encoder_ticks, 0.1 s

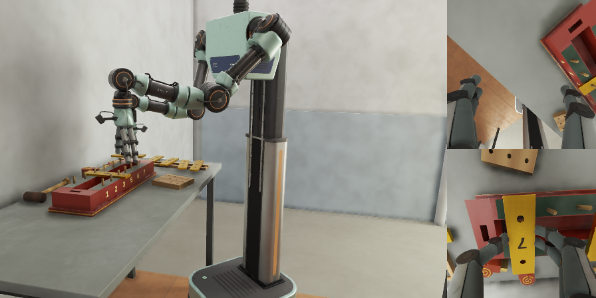R joints 6 6 98 7 -102 -44, 453 -264 884, 2 2 -100, 70 71 3, 38, tips 0 -28 145, 12 27 146, -12 27 147. L joints 38 -10 68 -8 -106 94, 601 154 981, 0 0 -100, 0 -100 0, 126, tips 0 75 145, 12 -74 147, -12 -74 147. Torso joints 843. Base. Camera 911 1222 1222, -53 -82 -20, -84 54 2
2111,2112,3159,2127,889,1544,38,0,-28,145,12,27,146,-12,27,147,2478,1931,2816,1952,848,3119,126,0,75,145,12,-74,147,-12,-74,147,843,0,0,2048

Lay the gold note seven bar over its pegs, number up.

2104,2102,3164,2103,898,1540,23,0,-3,136,12,7,140,-12,7,141,2477,1932,2818,1952,847,3118,126,0,75,145,12,-74,147,-12,-74,147,843,0,0,2048
